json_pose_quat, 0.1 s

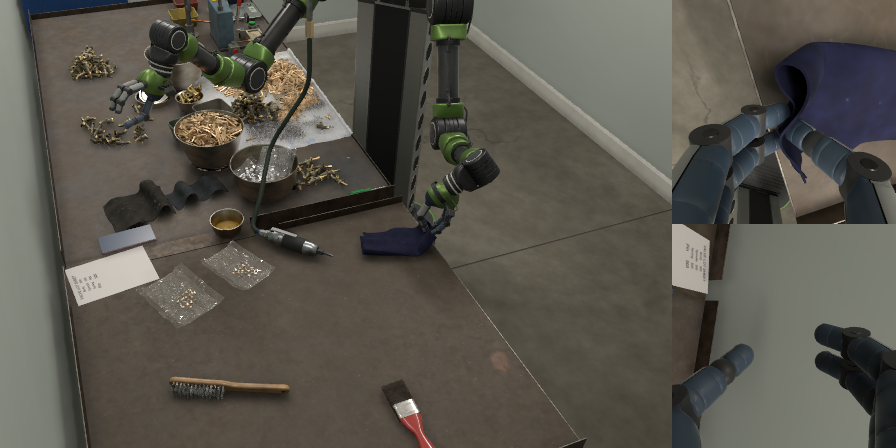R 827 -407 354, 89 -22 -39, 38 -9 92, 45, tips 0 -32 145, 12 31 146, -12 31 146. L 569 364 54, 9 -17 -98, 45 -87 19, 0, tips 0 8 145, 12 -4 148, -12 -5 148. Camera 2031 684 1286, -71 -29 -64, -40 92 2
{"right": {"position": [0.827, -0.407, 0.354], "rotation": [0.435, 0.657, 0.514, 0.338], "gripper": 0.045, "thumb": [0.000, -0.032, 0.145], "index": [0.012, 0.031, 0.146], "middle": [-0.012, 0.031, 0.146]}, "left": {"position": [0.569, 0.364, 0.054], "rotation": [0.095, 0.967, 0.234, 0.022], "gripper": 0.000, "thumb": [0.000, 0.008, 0.145], "index": [0.012, -0.004, 0.148], "middle": [-0.012, -0.005, 0.148]}}

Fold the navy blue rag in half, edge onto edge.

{"right": {"gripper": 0.046, "index": [0.012, 0.031, 0.147], "middle": [-0.012, 0.031, 0.147]}, "left": {"position": [0.555, 0.392, 0.053], "rotation": [0.112, 0.966, 0.233, 0.026], "thumb": [0.000, -0.012, 0.135], "index": [0.012, 0.013, 0.139], "middle": [-0.012, 0.013, 0.139]}}
